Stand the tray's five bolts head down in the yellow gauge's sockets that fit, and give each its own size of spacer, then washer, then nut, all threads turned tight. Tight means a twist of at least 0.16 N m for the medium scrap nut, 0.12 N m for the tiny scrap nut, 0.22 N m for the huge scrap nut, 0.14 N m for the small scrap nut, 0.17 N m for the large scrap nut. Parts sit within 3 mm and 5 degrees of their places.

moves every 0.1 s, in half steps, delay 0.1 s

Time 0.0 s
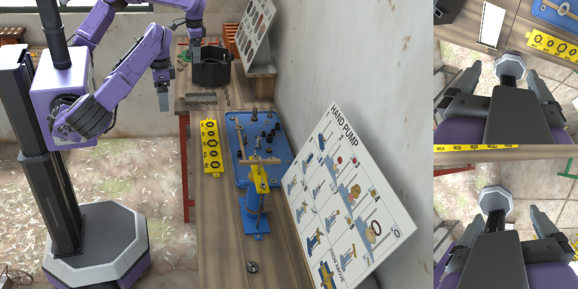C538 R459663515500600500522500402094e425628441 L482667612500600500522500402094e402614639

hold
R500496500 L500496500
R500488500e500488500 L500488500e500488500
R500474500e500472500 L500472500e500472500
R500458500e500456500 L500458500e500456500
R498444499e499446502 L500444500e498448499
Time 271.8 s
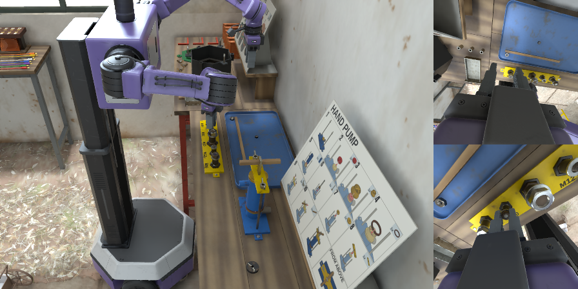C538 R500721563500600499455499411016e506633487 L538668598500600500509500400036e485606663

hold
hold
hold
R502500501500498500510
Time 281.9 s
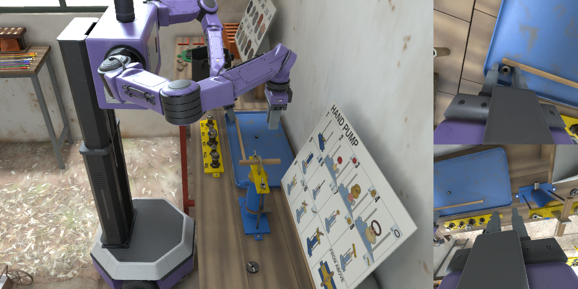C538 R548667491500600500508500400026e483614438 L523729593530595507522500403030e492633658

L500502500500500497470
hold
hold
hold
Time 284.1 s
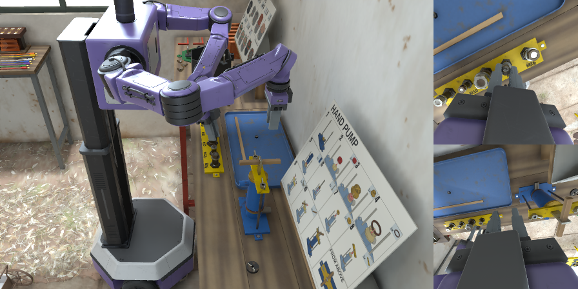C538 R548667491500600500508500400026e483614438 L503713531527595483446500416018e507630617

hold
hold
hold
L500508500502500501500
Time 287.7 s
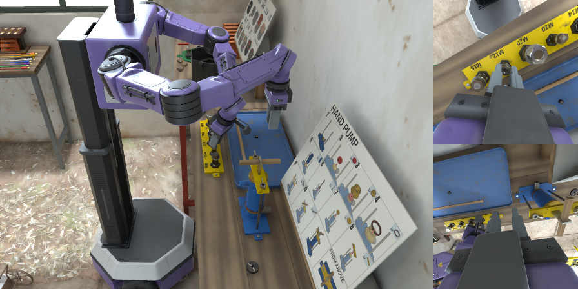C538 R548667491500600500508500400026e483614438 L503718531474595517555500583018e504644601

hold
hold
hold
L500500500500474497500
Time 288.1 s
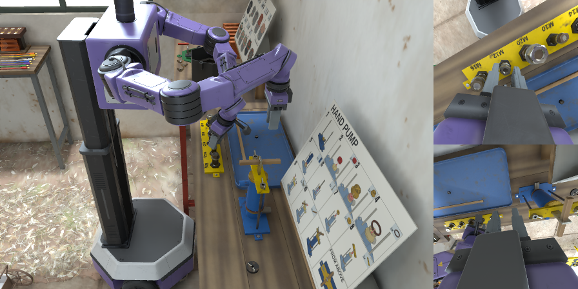C538 R548667491500600500508500400026e483614438 L503718531474595517555500583028e504645601

L500500500500430494500e506492539
L502500501499388492500
L500500503499366489500e509484573
L500500503499358489500
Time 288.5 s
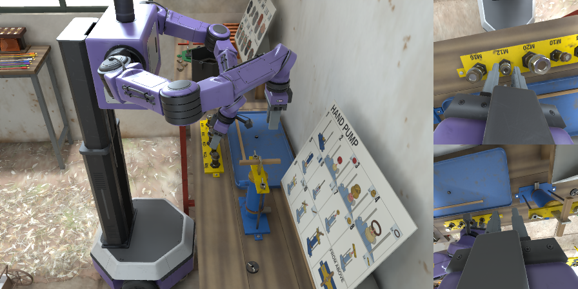C538 R548667491500600500508500400026e483614438 L503719531473596506517499598028e505643606

L499500502502356488500e505474565
L500500500503354490500
L498500499506354492500e505460528
L498500499508356494500e505456512
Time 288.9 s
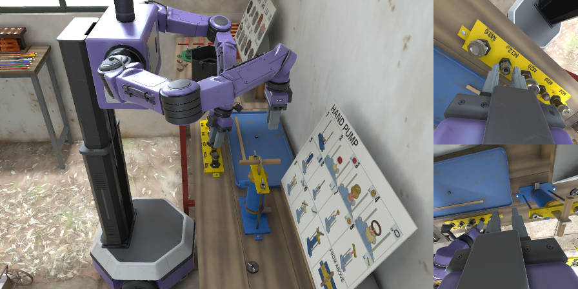C538 R548667491500600500508500400026e483614438 L503719531483598487439500579028e506639616

L497500500510356495500
L497500500510356498500e505454475
L500500500510354498500e504452464
L500500500510354501500e502462457
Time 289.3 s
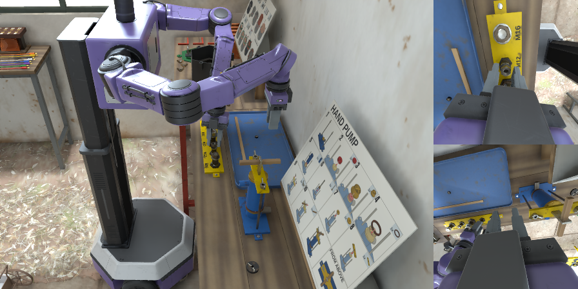C538 R548667491500600500508500400026e483614438 L503719531498599485400500508028e507631616

L500500500510354503500
L500500500509354505500e497464448
L500502500509354508500
L500500500506354508500e493472455
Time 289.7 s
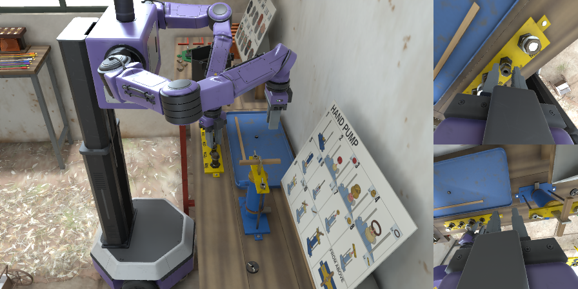C538 R548667491500600500508500400026e483614438 L503719531507600493427500431028e507624609

L500500500505354510500
L500500500502354510500e493474471
L500500500499354510500e494474479
L500500500498380509500
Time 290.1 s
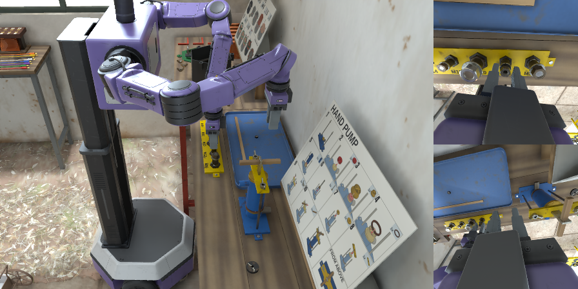C538 R548667491500600500508500400026e483615438 L503719531504600501503500400028e506619601

L500500500498424506500
L500498500500466503472
hold
L499500502
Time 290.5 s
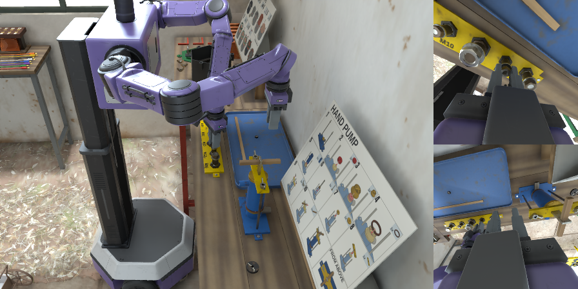C538 R548667491500600500508500400026e483614438 L503719531500600501545501411018e505616599

hold
L499500502500526500500e504512511
L499500502499568502500
L499500502499608502500e507534522
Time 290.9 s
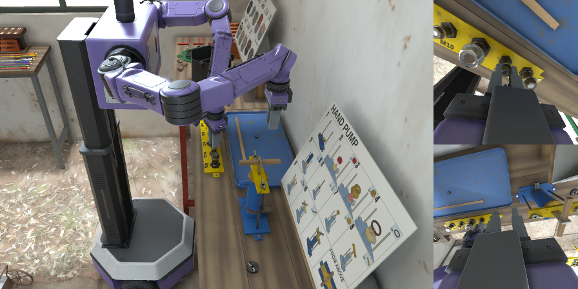C538 R548667491500600500508500400026e483614438 L503719531500600501543501410018e505617599

L499500502499630502500e506534524
L499500502500636500500e506542524
L499500502502638501500
L499500502502640501500e504536517
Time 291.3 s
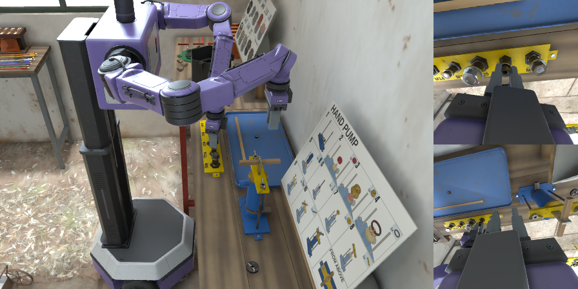C538 R548667491500600500508500400026e483615438 L503719530500600500468500405018e507622603

L500500503502640501500e501532517
L500500503500640500500e501534514
L500500503500640500500e500532516
L502500501501640498500e500532513
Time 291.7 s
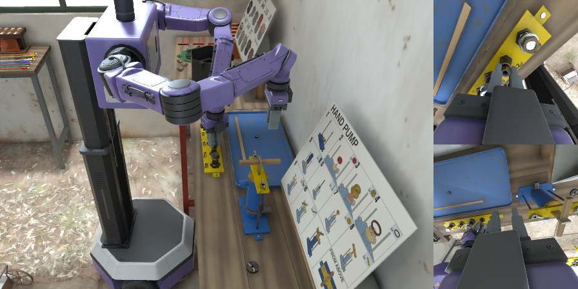C538 R548667491500600500508500400026e483614438 L503719530499600500410499457018e507628606

L502500501501640498500
L502500501501640498500e498532509
L502500501500640500500
L502500501500640500500e497532510
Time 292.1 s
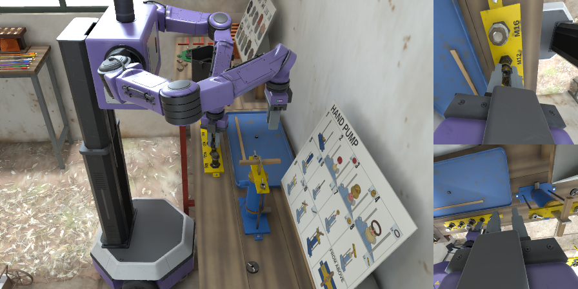C538 R547667491500600500508500400026e483615438 L503719531500600500403500526018e507633608

L502500501500640500500
L502500501500640500500e497526510
L502500501500640500500
L502500501498640499500e496524507
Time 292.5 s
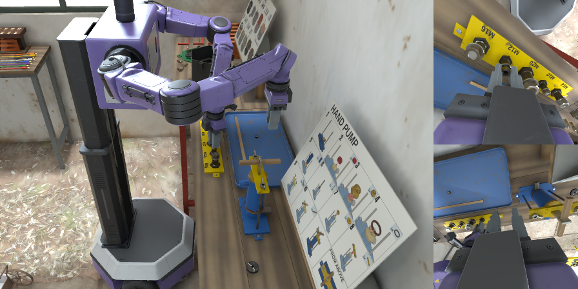C538 R547667491500600500508500400026e483614438 L503719531499600500461499592018e506638610

L502500501498640499500e495526509
L502500501498640499500
L502500501500640500500e494528508
L503500500500640500500
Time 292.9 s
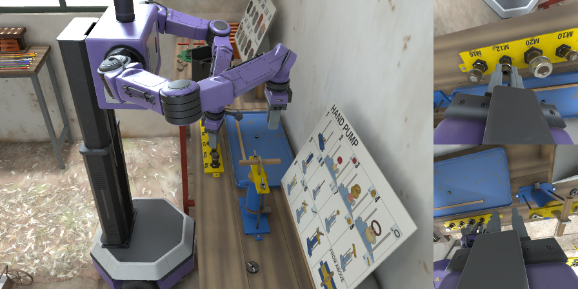C538 R547667491500600500508500400026e483614438 L503719531499600500540500592018e506642611

L503500500500640500500e495522503
L500500500498640499500e495520506
L500500500498640499500e495520506
L500500500498616499500
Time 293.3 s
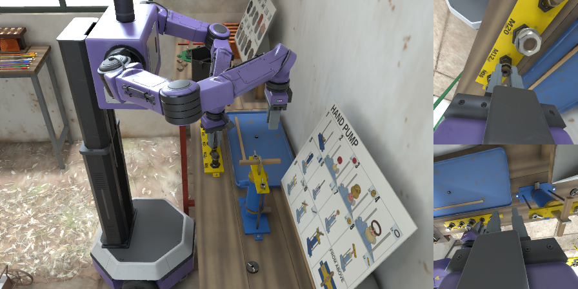C538 R547667491500600500508500400026e483614438 L503719531499600501594500535018e505645612

L500500500500572500500
L500500500500532500500
hold
hold
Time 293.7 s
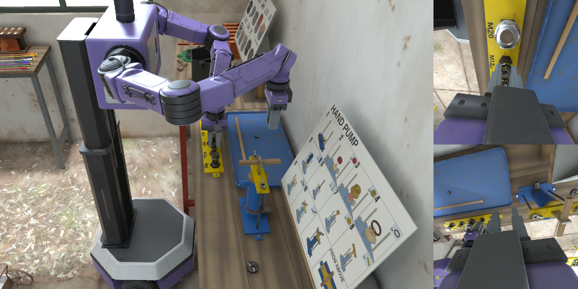C538 R548667491500600500508500400026e483615438 L503719531500600500600500494018e504647613

hold
L500500500500500500510
hold
hold
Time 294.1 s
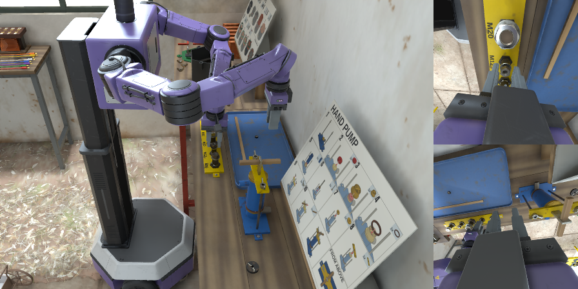C538 R548667491500600500508500400026e483614438 L503719531500600500600500494028e504647613

hold
L500500500500492500500e499504502
L500500500500452500500e500500500
L500500500500404500500e503490497
L500500500500370500500e505482497
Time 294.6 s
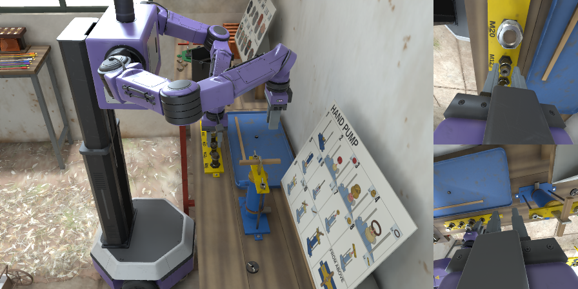C538 R548667491500600500508500400026e483614438 L503719531500600500600500507028e504647613

L500498500501354498500e505480494
L500498500501350498500
L500500500501348498500e505476494
L500500500500348500500
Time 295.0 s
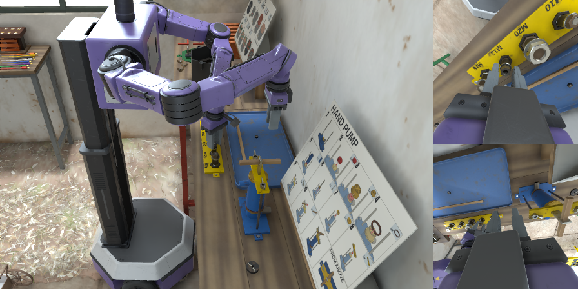C538 R548667491500600500508500400026e483614438 L503719531500600501562500578028e505644612

L499500502500348500500e505476494
L500498500500350500500e505476494
L499500502501350498500e504478493
L500500500501348498500
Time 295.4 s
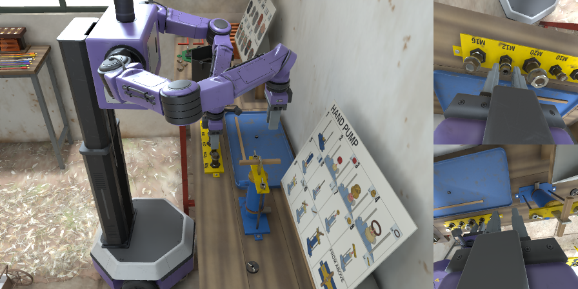C538 R548667491500600500508500400026e483614438 L503719531500600500480500598028e506640611

L500500500501348498500e503472490
L500500500500348500500
L500500500500348500500e502474494
L500498500500348500500
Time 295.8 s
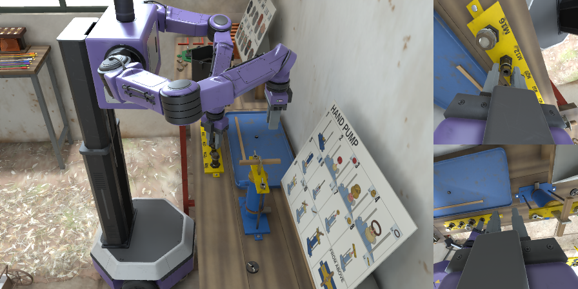C538 R548667491500600500508500400026e483614438 L503719531500600501412500548028e507635609

L500498500500348500500e502470488
L500500500500350500500e502466486
L500500500500350500500e500468487
L499500502500350500500e500470484
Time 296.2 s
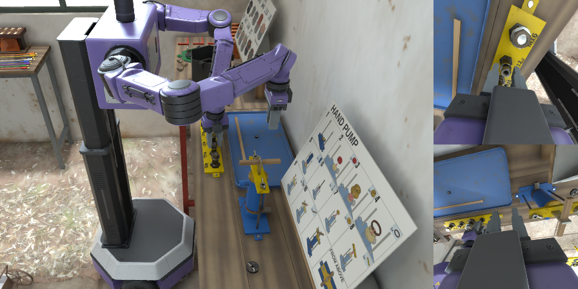C538 R547668491500600500508500400026e483614438 L503720531500600500407500463028e507630607

L499498502501348498500
L499500502500348500500e497464482
L500500500500348500500e496462480
L500500500500348500500e494464479
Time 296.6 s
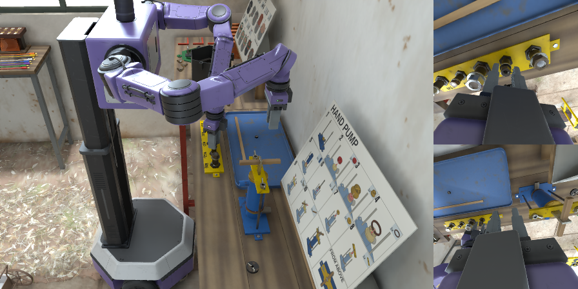C538 R548667491500600500508500400026e483614438 L503719531500600500468500405028e507624604

L500498500500356500500e494464479
L500498500500398500500
L502498501500444500472
hold
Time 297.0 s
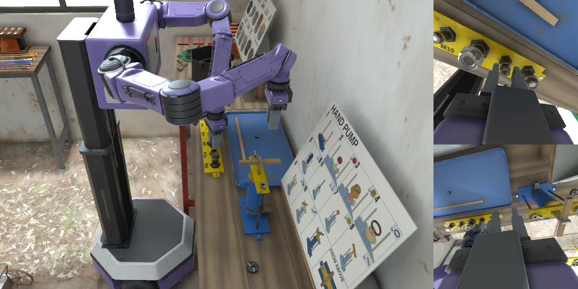C538 R548667491500600500508500400026e483614438 L503719531500600500540500409025e506618601

hold
L500500500
L500500500500508500500
L500500500500550500500e502512507
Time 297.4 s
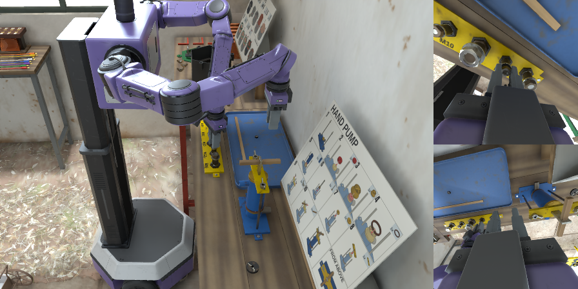C538 R548667491500600500508500400026e483614438 L503719531499600500545501411018e506617600

L500500500500596500500e506530518
L500500500500632500500
L500500500500646500500e506542524
L500502500500650500500
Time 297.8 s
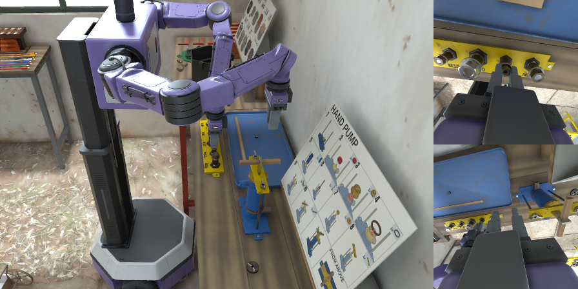C538 R548667491500600500508500400026e483614438 L503719531500600501493500400018e506621602

L500500500500650500500e503538521
L502500501500650500500
L502500501500652500500e501538517
L502500501500652500500
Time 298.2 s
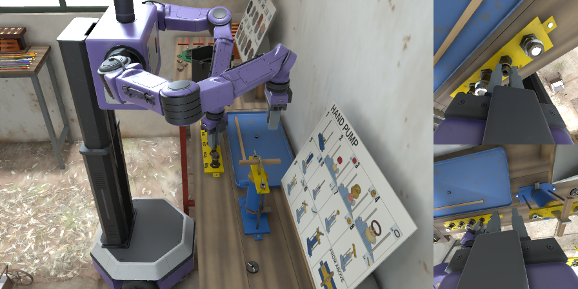C538 R547667491500600500508500400026e483615438 L503719531500600500420500441018e507627605

L502500501500652500500e499538517
L502500501500652500500
L502500501500650500500e497534513
L502502501500650500500
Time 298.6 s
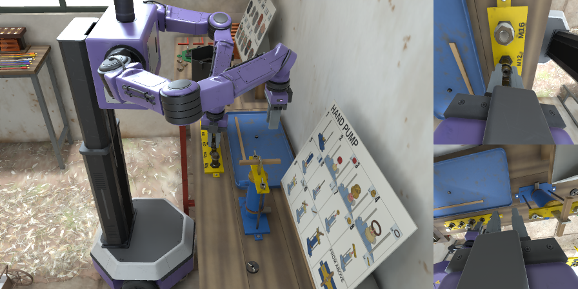C538 R548667491500600500508500400026e483614438 L503719531499600500403499524018e507633608

L502502501500652500500e497532510
L500500500500652500500
L500500500498652499500e495530512
L502500501498652499500e495528512
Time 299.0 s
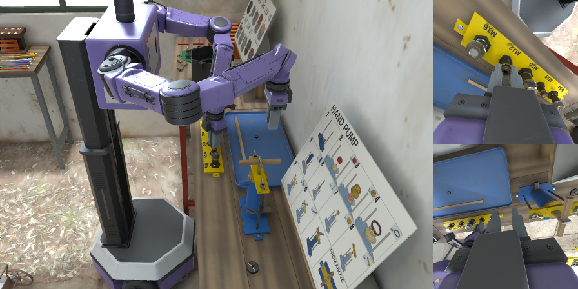C538 R547667491500600500508500400026e483615438 L503719531499600501456499590018e506638610

L502500501500652500500e494530510
L502500501500652500500
L502500501500652500500e495524506
L502500501500650500500e495524506
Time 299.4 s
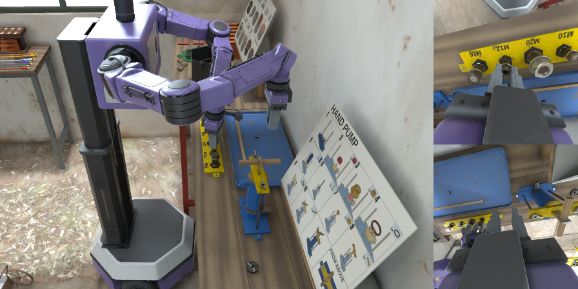C538 R548667491500600500508500400026e483614438 L503720531499600500540500592018e506642611

L502500501500650500500
L502500501500652500500e493524505
L502500501500644500500
L502500501498604499500
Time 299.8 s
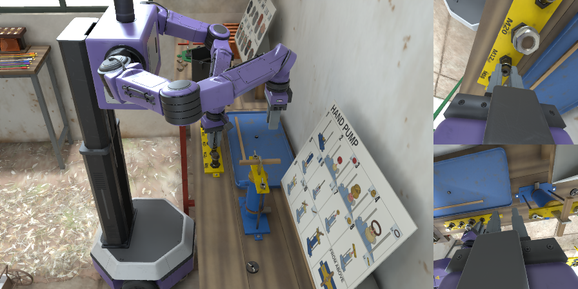C538 R547667491500600500508500400026e483615438 L503720531499600501596500528018e505646612

hold
hold
hold
hold
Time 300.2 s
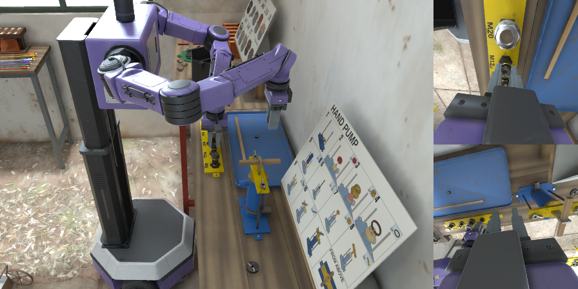C538 R547667491500600500508500400026e483614438 L503720531500600500600500494018e504648613

L500500500501500498500
hold
hold
L500500500500500500510
hold
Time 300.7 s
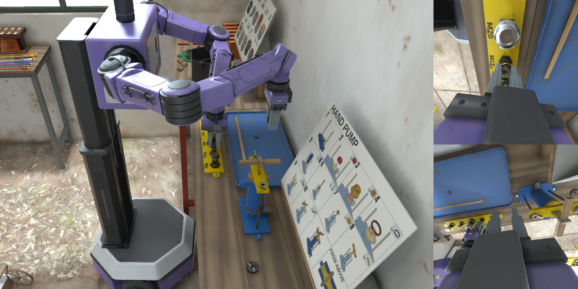C538 R547667491500600500508500400026e483614438 L503720531500600500600500494018e504647613

hold
L500500500
L500500500500474500500e500500500
L500500500500428500500e501496498
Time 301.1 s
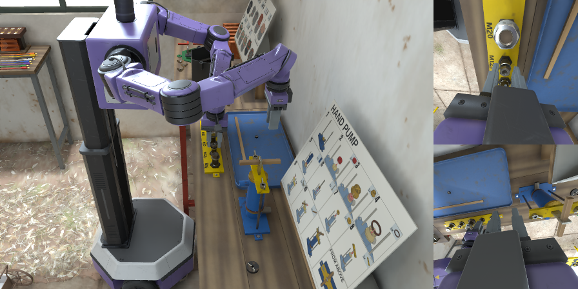C538 R548667491500600500508500400026e483614438 L503720531500600500600500493028e504647613

L500500500500384500500e504486498
L500500500501358498500e505482494
L500500500501350498500
L499500502501348498500e505478494
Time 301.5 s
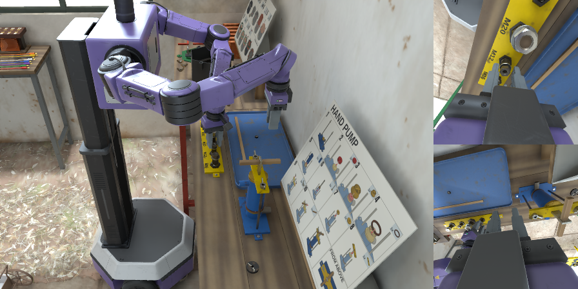C538 R548667491500600500508500400026e483615438 L503720531500600500589500545028e505646612

L500498500500348500500
L499498502500350500500e505476494
L500500500500350500500e505476494
L500500500500350500500e504480493
